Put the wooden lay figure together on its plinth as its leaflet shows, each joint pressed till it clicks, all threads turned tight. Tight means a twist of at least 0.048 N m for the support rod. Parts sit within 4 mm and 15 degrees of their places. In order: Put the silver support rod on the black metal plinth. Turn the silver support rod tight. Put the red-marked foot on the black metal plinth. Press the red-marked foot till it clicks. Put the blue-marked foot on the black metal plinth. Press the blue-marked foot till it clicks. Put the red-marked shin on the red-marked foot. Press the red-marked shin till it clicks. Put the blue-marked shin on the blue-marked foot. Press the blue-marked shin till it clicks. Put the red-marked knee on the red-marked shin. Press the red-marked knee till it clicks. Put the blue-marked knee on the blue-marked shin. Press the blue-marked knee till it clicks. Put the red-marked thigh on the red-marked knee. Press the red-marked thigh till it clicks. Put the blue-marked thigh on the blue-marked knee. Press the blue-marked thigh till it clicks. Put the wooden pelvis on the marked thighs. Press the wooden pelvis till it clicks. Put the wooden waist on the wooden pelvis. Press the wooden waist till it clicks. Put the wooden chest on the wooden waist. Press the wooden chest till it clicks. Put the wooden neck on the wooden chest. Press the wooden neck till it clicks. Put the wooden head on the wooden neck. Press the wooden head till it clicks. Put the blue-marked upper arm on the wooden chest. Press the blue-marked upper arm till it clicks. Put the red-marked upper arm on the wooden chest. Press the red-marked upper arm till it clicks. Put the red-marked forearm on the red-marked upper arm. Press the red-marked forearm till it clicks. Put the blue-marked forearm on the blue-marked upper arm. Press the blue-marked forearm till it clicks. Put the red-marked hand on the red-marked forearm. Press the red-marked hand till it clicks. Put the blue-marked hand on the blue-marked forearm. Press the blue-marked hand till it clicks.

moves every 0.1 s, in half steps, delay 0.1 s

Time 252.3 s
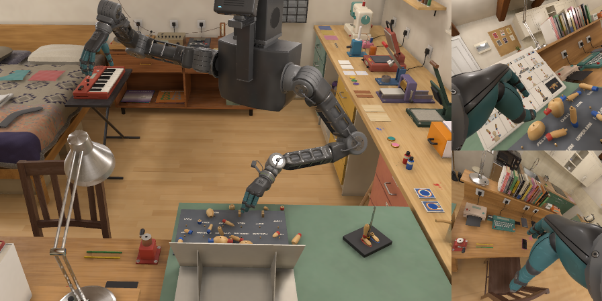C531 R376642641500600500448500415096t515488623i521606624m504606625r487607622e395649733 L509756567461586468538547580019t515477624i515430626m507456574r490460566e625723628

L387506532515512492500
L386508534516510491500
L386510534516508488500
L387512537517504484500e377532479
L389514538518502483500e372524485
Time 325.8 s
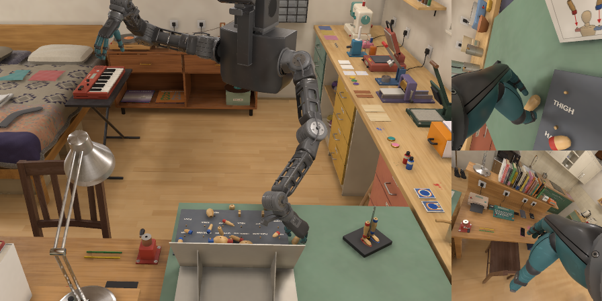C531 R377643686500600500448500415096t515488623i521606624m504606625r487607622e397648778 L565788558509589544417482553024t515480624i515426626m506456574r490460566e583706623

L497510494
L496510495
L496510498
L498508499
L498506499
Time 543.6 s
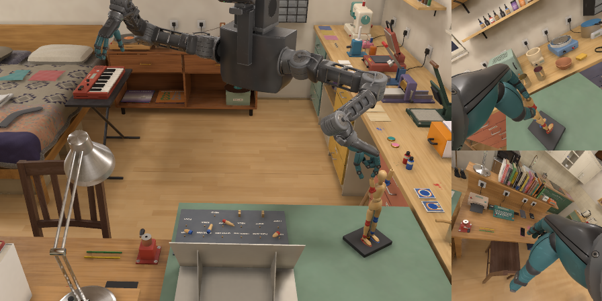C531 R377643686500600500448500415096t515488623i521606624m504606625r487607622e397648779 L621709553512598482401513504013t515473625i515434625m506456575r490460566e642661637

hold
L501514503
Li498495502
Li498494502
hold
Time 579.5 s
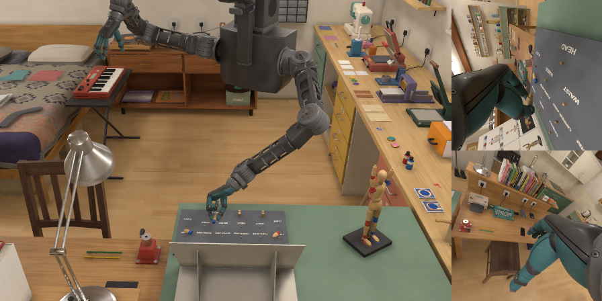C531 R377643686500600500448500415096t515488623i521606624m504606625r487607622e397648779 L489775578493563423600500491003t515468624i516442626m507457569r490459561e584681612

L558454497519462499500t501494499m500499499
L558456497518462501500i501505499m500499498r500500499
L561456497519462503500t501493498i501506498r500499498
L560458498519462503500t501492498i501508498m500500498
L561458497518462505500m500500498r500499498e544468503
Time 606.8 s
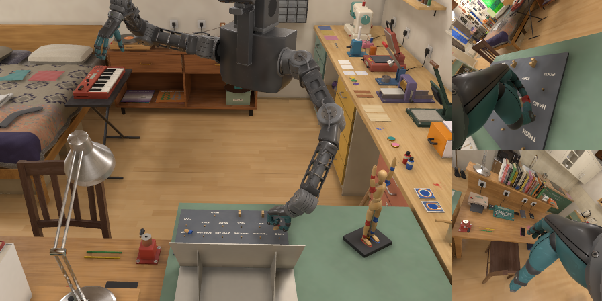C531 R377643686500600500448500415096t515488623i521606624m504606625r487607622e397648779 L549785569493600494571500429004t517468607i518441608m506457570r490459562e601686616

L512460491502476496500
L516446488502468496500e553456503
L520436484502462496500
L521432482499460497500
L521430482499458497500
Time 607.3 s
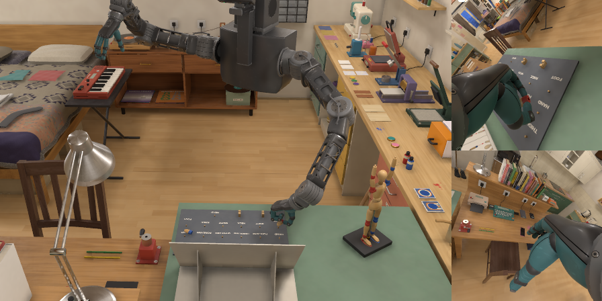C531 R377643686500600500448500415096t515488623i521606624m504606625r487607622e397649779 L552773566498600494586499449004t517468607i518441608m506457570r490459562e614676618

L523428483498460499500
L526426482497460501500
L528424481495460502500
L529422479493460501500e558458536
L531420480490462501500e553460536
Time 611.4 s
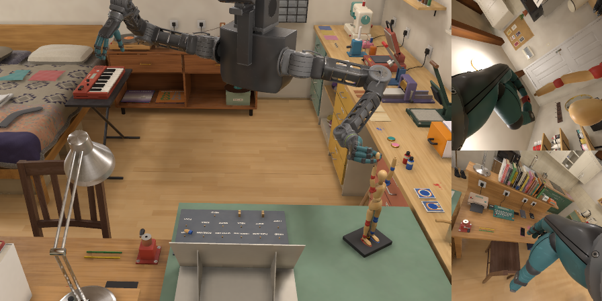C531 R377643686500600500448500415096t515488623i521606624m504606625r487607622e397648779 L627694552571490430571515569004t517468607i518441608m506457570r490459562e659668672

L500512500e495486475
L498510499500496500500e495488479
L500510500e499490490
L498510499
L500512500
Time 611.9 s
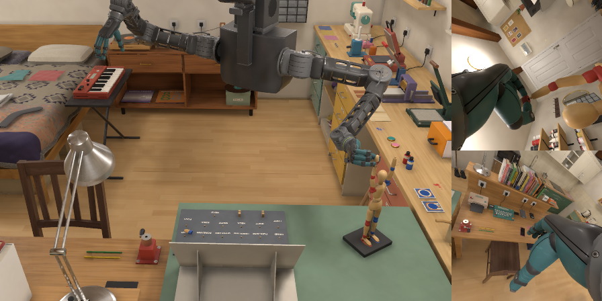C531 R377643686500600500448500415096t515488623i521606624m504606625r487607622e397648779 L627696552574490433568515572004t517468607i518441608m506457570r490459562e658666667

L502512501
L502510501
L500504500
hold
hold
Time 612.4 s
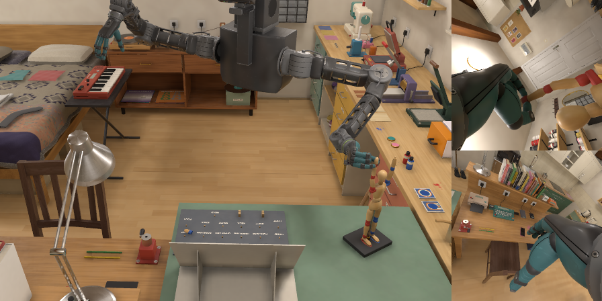C531 R377643686500600500448500415096t515488623i521606624m504606625r487607622e397648779 L627698552574490433568515572004t517468606i518440608m506457570r490459562e658666667

Lt501500500
Lt501500500i500501500
Lt500502500i500498500
Lt499504500i499496500
Lt499507500i499492499m500500501r500500501
Lt500504500m500500502r500501502
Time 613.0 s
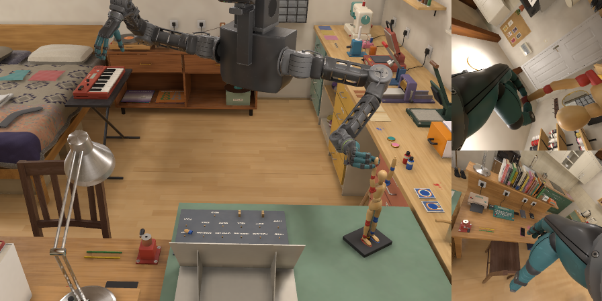C531 R377643686500600500448500415096t515488623i521606624m504606625r487607622e397648779 L627698552574490433568515572008t517471607i518438608m506457570r490459562e658666667

Lm500500503r500501503
Li500499500m500500503r500501503
L497498505t500499500
L490496515
L479488530m500500501
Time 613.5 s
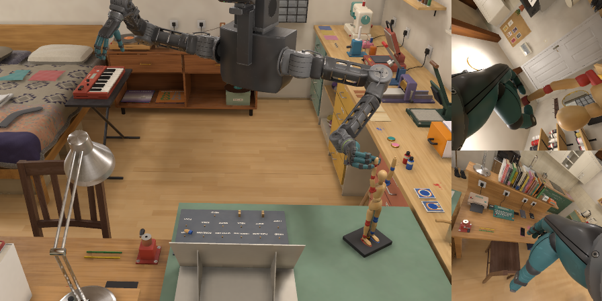C531 R377643686500600500448500415096t515488623i521606624m504606625r487607622e397648779 L627698552574490433568515572014t517474607i517432607m506457573r490460565e658666667

L470478547
L469472554
L475476546
L485482528e503506520
L493492512
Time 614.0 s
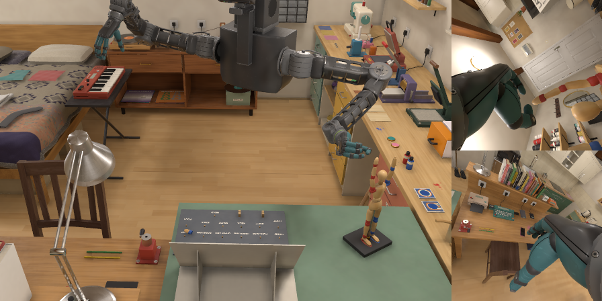C531 R377643686500600500448500415096t515488623i521606624m504606625r487607622e397648779 L620693563574490433568515572014t517473607i517432607m506457574r490460566e660665674

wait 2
L500500500
hold
Lt510495502i499494503m500500505r500500501
Lt534479501i500474511m499492528r500503513
Lt547460491i503442502m497452550r497479545
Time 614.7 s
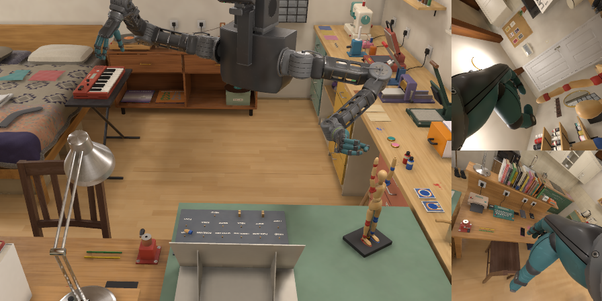C531 R377643686500600500448500415096t515488623i521606624m504606625r487607622e397648779 L620692564574490433568515572013t522471608i517429609m506457577r490460566e660666674

Lt539446476i509435488m498407535r494429550
Lt512442466i508452480m499404504r493398520
Lt492458473i507479485m500437481
Lt487477486i503493493m500478485r498460481
Lt492493496m500491492r499489490
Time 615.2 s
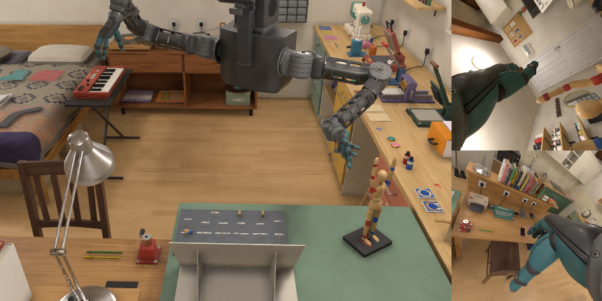C531 R377643686500600500448500415096t515488623i521606624m504606625r487607622e397648779 L620692564574490433568515572029t562401576i525358599m504355610r483364606e660666674

Lt495498500m500494495r500494493
L501496498503496504500t497499500m500495495
L501492498504490509500m500497497r500497497
L501486494508484515500r500499500
L502484492511478522500
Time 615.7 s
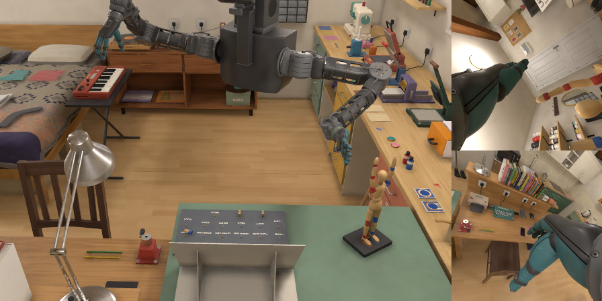C531 R377643686500600500448500415096t515488623i521606624m504606625r487607622e397648779 L620691564577494436564516575030t556396575i526357597m504347602r483355597e659666673

L504486488511474526500
L506490485510472528500
L510494482509472530500
L510496481508472532500
L512500482506472531500
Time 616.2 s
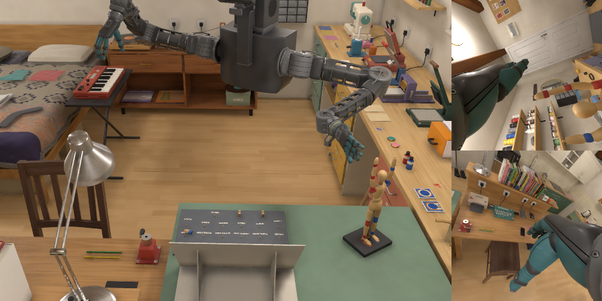C531 R377643686500600500448500415096t515488623i521606624m504606625r487607622e397648779 L622690561588519456540521589030t556396575i526357597m504346602r483355598e656666662

L512502482503474531500
L511506483502474530500
L511506483499474531500
L511506483497474530500
L511506483496474532500
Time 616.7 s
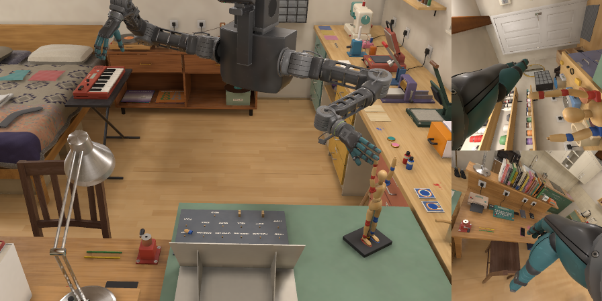C531 R377643686500600500448500415096t515488623i521606624m504606625r487607622e397648779 L625692557587543477512526596030t556396575i526357597m504346602r483355598e652664652

L511508483495474531500
L513508484492474532500
L514512487488474530500
L512510486487474529500
L512512486485476528500
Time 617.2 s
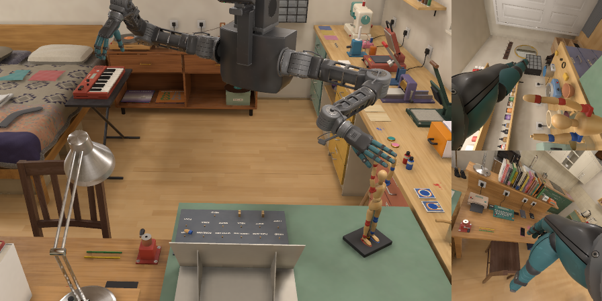C531 R377643686500600500448500415096t515488623i521606624m504606625r487607622e397648779 L628695554576565493482532593030t556396575i526357597m504346602r483355598e649662646

L512512486485476528500
L513514489483476527500
L513514489480476525500
L512516491478476524500
L511518492476476523500
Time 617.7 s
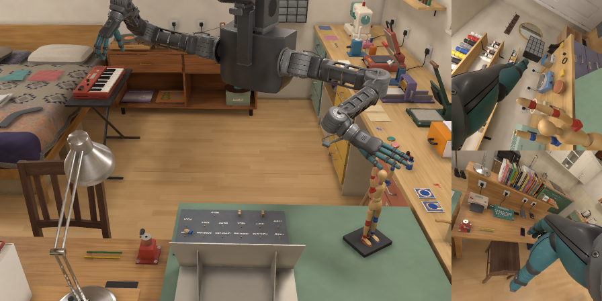C531 R377643686500600500448500415096t515488623i521606624m504606625r487607622e397648779 L631699551559580496454538580030t556396575i526357597m504346602r483355598e648660644

L510518494475476521500
L510518494473476520500
L507518495473476517500
L506520497472478514500
L504518500478482511500
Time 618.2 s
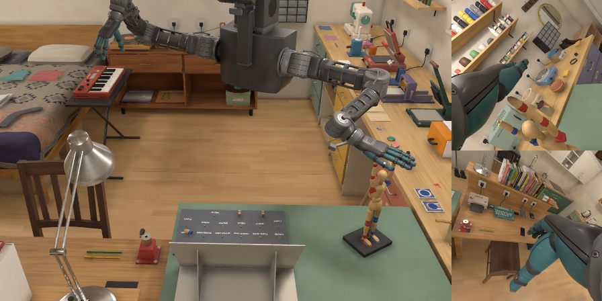C531 R377643686500600500448500415096t515488623i521606624m504606625r487607622e397648779 L632704549546588488432543559030t556396575i526357597m504346602r483355598e647660643

L503512499485488508500
L500506500492494502500
hold
hold
L500500500500500500500
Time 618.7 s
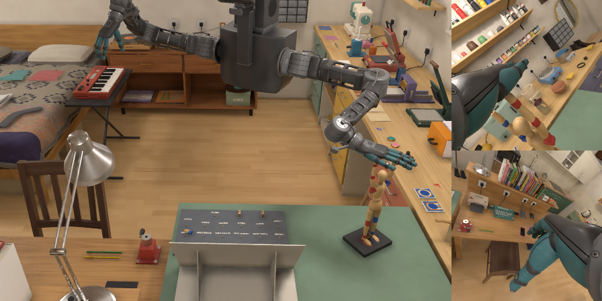C531 R377643686500600500448500415096t515488623i521606624m504606625r487607622e397648779 L633706549543588483426546549030t556396575i526357597m504346602r483355598e647660643

hold
L501502498
L501506498
L502510496497500501500
L501512498
L501512498
L498512499
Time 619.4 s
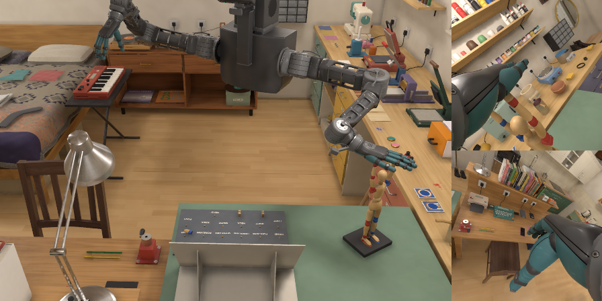C531 R377643686500600500448500415096t515488623i521606624m504606625r487607622e397648779 L633708549543588482426546548030t556396575i526357597m504346602r483355598e646660642

L498510499
L500510500
L498510499
L496512498
L496514500
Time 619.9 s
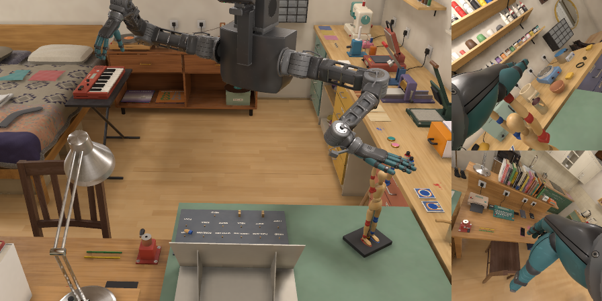C531 R377643686500600500448500415096t515488623i521606624m504606625r487607622e397648779 L632710548543588482426546548030t556396575i526357597m504346602r483355598e646660642

L497518501
L496520503
L495522502
L496526503
L497528501
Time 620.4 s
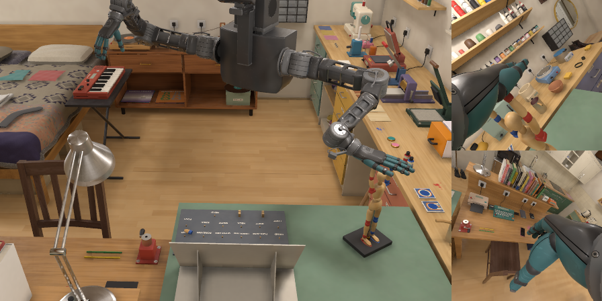C531 R377643686500600500448500415096t515488623i521606624m504606625r487607622e397648779 L631711547542589482425546548030t556396575i526357597m504346602r483355598e645659640

L498530504
L500502504500500500500
hold
hold
hold
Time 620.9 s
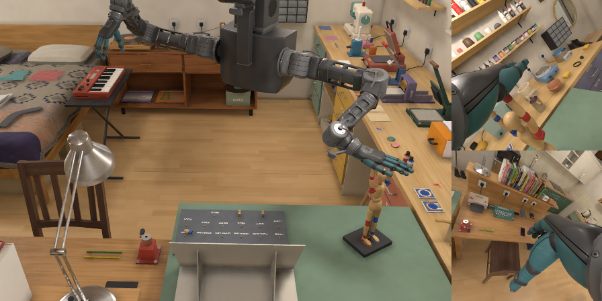C531 R377643686500600500448500415096t515488623i521606624m504606625r487607622e397648779 L630711547541589482425544548030t556396575i526357597m504346602r483355598e645659640

hold
hold
L505504503
L511498506500500496500
L513486505498498495500
L506474501498498495500
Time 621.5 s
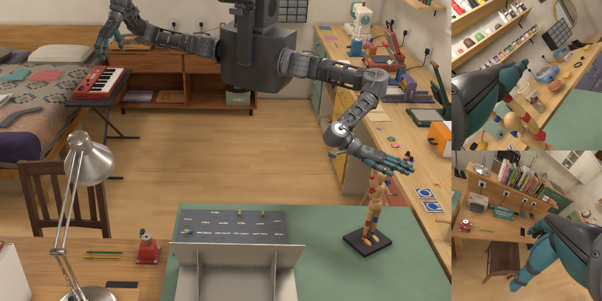C531 R377643686500600500448500415096t515488623i521606624m504606625r487607622e397648779 L632710548542589482425546548030t556396575i526357597m504346602r483355598e646660641

L485470490
L463474480
L445484472
L439494469
L451500473
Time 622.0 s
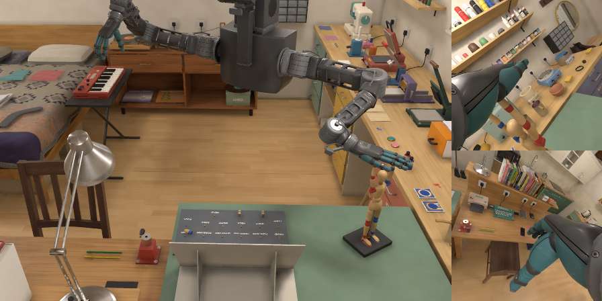C531 R377643686500600500448500415096t515488623i521606624m504606625r487607622e397648779 L624705544544588481426547547030t556396575i526357597m504346602r483355598e639657634

L468502483
L486502492
hold
hold
hold
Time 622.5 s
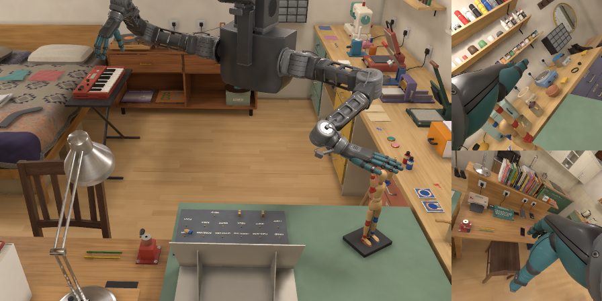C531 R377643686500600500448500415096t515488623i521606624m504606625r487607622e397648779 L618705541544588481426547547030t556396575i526357597m504346602r483355598e636656630

Lt503502501i500502502m500502502
Lt518519511i496509510m499522517r500508508
Lt521547530i492523520m499569522r502546523
Lt501576544i490532523m501600491r505590506
Lt458591540i493529517m503583460r507592466
Lt441574523m502543451r506559449
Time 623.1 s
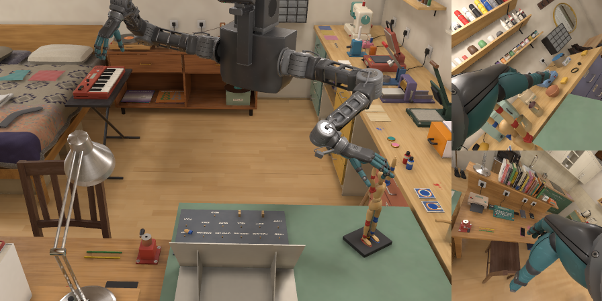C531 R377643686500600500448500415096t515488623i521606624m504606625r487607622e397648779 L618705541544588481426547547035t564466618i517387621m505446603r487442607e636656631

Lt457545505
Lt480520497
Lt492508498r500500494
Lt494503499
hold
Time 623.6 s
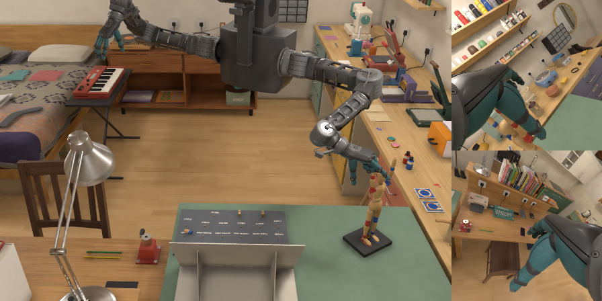C531 R377643686500600500448500415096t515488623i521606624m504606625r487607622e397648779 L619705541544588481426547547072t517512623i516394623m506456575r490460567e636656631

hold
L495498497500502500500t499498501i499504502
L490496493502504501500t499488501i499519498
L490488485504512502500i500518498
L493478480504522505500t500488500i500511498
L496470478506532506500t500490495i500509488
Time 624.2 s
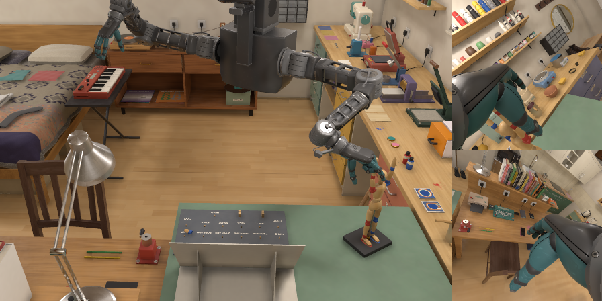C531 R377643686500600500448500415096t515488623i521606624m504606625r487607622e397648779 L617704538542589480428546552052t515501624i515412623m506456575r490460566e637656631

L499466477508538507500t500488489i501511485
L500466475510540507500t501488483i502511486
L497464476510540507500t501490486i502509494
L494464477510540507500t501489492i500502499
L491462479511540506500t499500500i500502500m500500499
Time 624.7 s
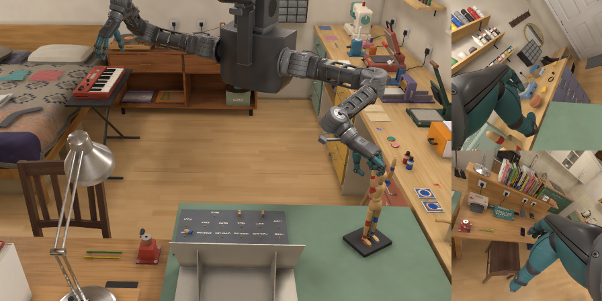C531 R377643686500600500448500415096t515488623i521606624m504606625r487607622e397648779 L615695532530592476447537576027t516484608i517427608m506456575r490460566e643657638

L487462482509540505500t500499499i500503499m500500497r500499498
L482464483509540505500t500497499i500503500m501500500r500500499
L475468487510540503500t500498498m500500501
L472470489512540504500t501496499r500500501
L466476495512540502500t500501500i500501500m499500500
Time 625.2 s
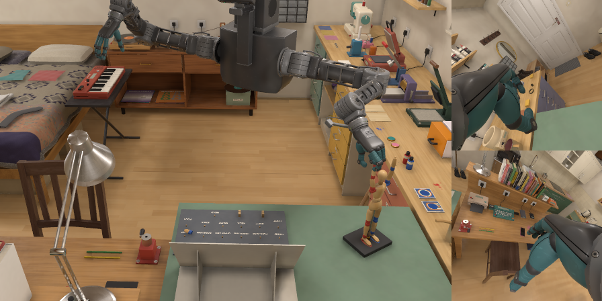C531 R377643686500600500448500415096t515488623i521606624m504606625r487607622e397648779 L610686528518595476476528593022t516479606i517429608m506456574r490460565e644656640

L462476500511538501500t501500500i500502499m500500498r500500499
L456482506511540501500t500500501i500501499m501500500r500500501
L455488508511540501500t500498500i500501500m501500499r500500499
L455494512511540501500t500499500m500500501r500500501
L454496514510540499500t500498500i500499501
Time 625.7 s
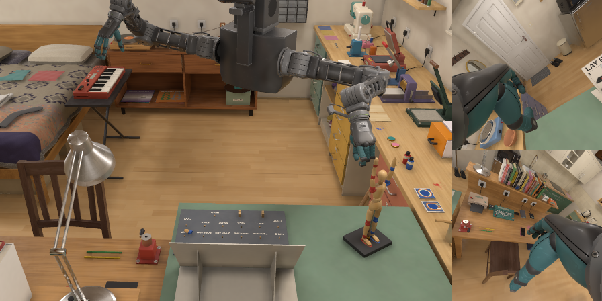C531 R377643686500600500448500415096t515488623i521606624m504606625r487607622e397648779 L600682529509598481509518598020t517478606i517431607m507456574r490460566e644655639

L455498516510540499500
L452502517510540499500
L453504520510540499500
L452506522511540497500
L454506523511540497500e488486489
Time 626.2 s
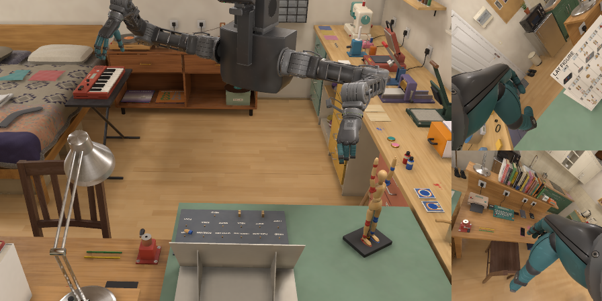C531 R377643686500600500448500415096t515488623i521606624m504606625r487607622e397648779 L588682534505599487543509590019t517477607i517430608m506456574r490460566e642654637

L453510524509540496500e486484488
L453510524509540496500
L452514526509540496500
L452512526509540496500
L451516528508540493500
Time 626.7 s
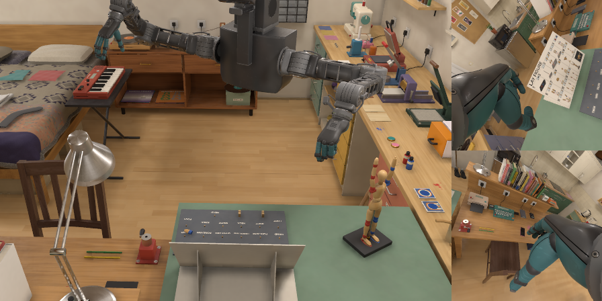C531 R377643686500600500448500415096t515488623i521606624m504606625r487607622e397648779 L576685540506600493572500570019t517477607i517430608m506456574r490460566e638651633

L451516528508540493500
L452518531508538493500
L452518531507538495500
L448520533506540494500
L450522534506540494500
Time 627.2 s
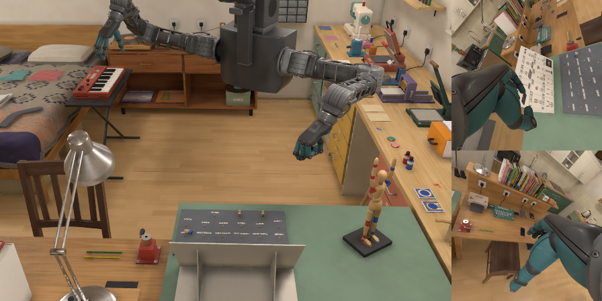C531 R377643686500600500448500415096t515488623i521606624m504606625r487607622e397648779 L563689548510599497591492541019t517477607i517430608m506456574r490460566e633649628

L449522536506540494500e473490479
L449524536506540494500e469488477
L447524535504540493500
L448528538504540493500
L447528539504540493500
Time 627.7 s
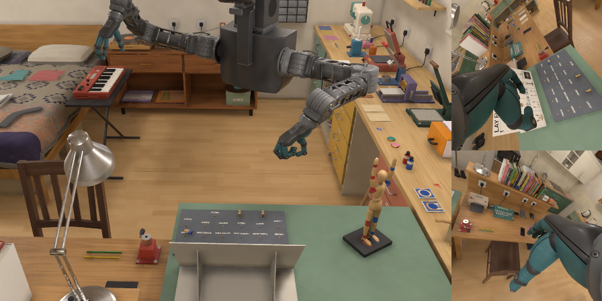C531 R377643686500600500448500415096t515488623i521606624m504606625r487607622e397648779 L551695557515599496599485507019t517477607i517430608m506456574r490460566e626648623

L447530539504540493500
L444530540504542493500
L445532543501542494500e461492479
L444534545501540494500e458494477
L443534547501540494500e457498479
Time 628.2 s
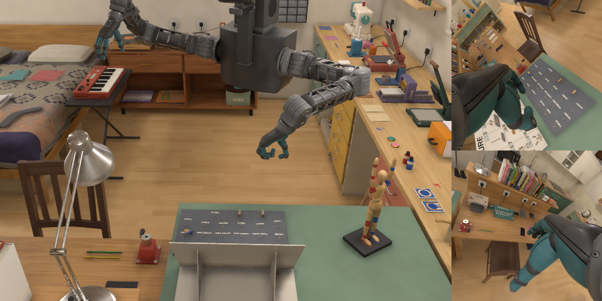C531 R377643686500600500448500415096t515488623i521606624m504606625r487607622e397648779 L537703568519598492594480471019t517477607i517430608m506456574r490460566e617647618

L442538548503540495500
L444538549503540495500
L442538548502540496500
L441540550502540496500
L442544553502540496500e446508482
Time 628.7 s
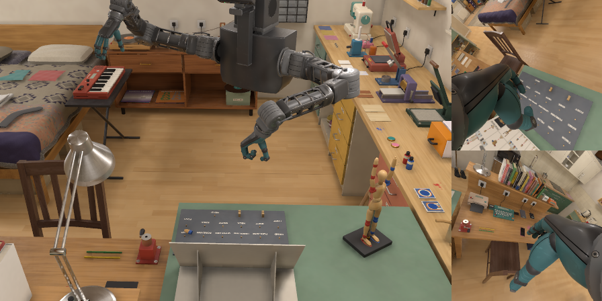C531 R377643686500600500448500415096t515488623i521606624m504606625r487607622e397648779 L523712580520597487577477440019t517477607i517430608m506456574r490460566e604649613

L441544554502542496500e439506483
L438546555501542498500e440512486
L440550556503540499500e439518487
L442550557503540499500e433520489
L442552557504540500500e430522491
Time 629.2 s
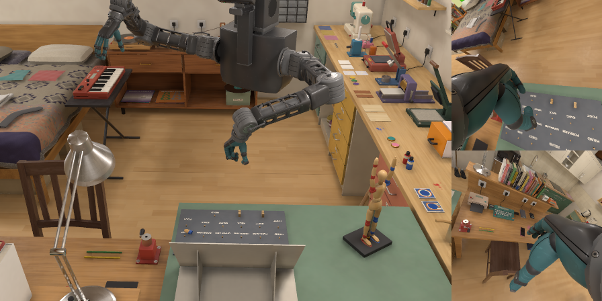C531 R377643686500600500448500415096t515488623i521606624m504606625r487607622e397648779 L508724594516597482550477417019t517477607i517430608m506456574r490460566e589652609

L443556560506542501500e428526495
L444558561506540501500
L447562560508540502500
L449564561510540503500
L454564559512540504500
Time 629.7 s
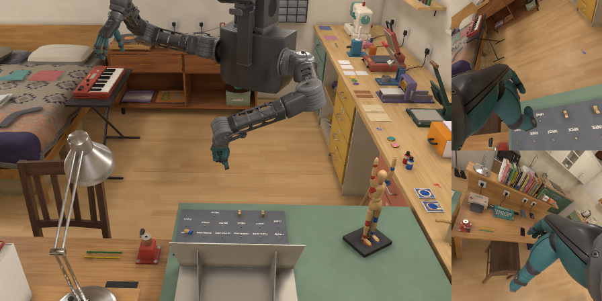C531 R377643686500600500448500415096t515488623i521606624m504606625r487607622e397648779 L493739609509598484517482403019t517477607i517430608m506456574r490460566e570661609

L461566556512538502500
L470568552515536501500e438546519
L479568548517536502500e446544521
L492562541517534502500
L501548528512526502500
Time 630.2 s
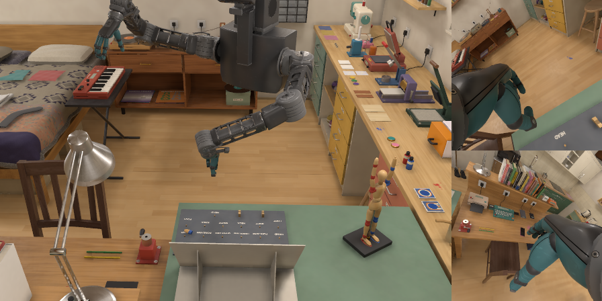C531 R377643686500600500448500415096t515488623i521606624m504606625r487607622e397648779 L485755623503600495485495401019t517477607i517430608m506456574r490460566e556673613

L505530516508516502500
L503514506504508500500
hold
hold
hold
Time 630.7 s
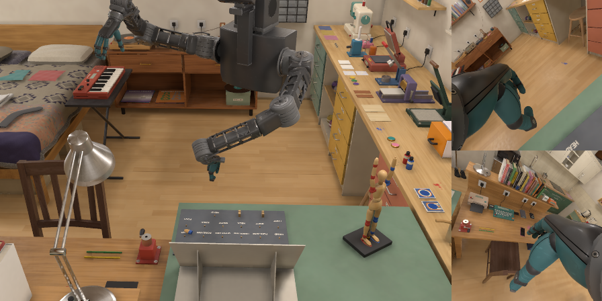C531 R377643686500600500448500415096t515488623i521606624m504606625r487607622e397648779 L486761626502600500474501403019t517477607i517430608m506456574r490460566e554676615

hold
B505503497
B515509491
B527516483
B538522476
B546527471
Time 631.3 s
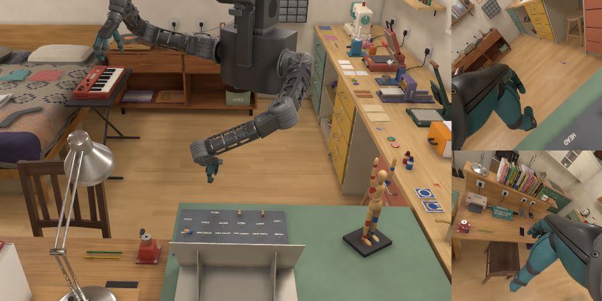C531 R376643683500600500445500416096t515488623i521606624m504606625r487607622e399648774 L482761620502600500472501404019t517477607i517430608m506456574r490460566e549676603

B552532467
B555536465
B557539463
B555541463
B551540465
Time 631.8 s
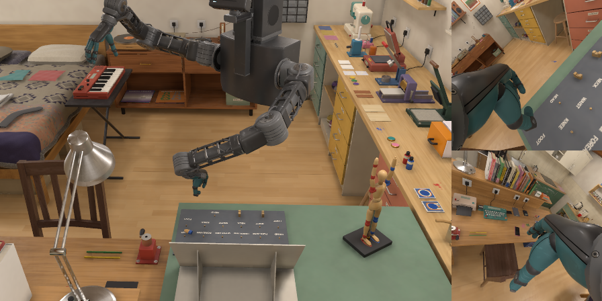C531 R371643670500600500435500424096t515488623i521606624m504606625r487607622e405648757 L469761594502600500460501408019t517477607i517430608m506456574r490460566e533676569

L502500501 B546537468
B539532473
B530527478
B520519485
B510510492
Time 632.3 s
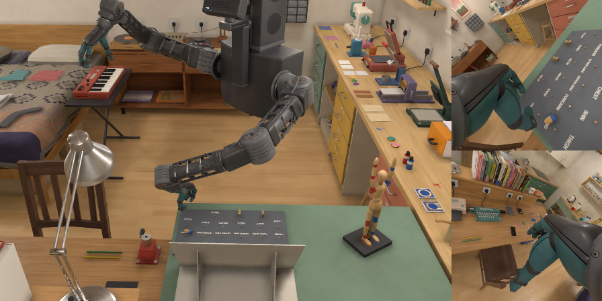C531 R369643659500600500428500430096t515488623i521606624m504606625r487607622e411648744 L459761574502600500451501413019t517477607i517430608m506456574r490460566e522676545

hold
hold
hold
hold
hold
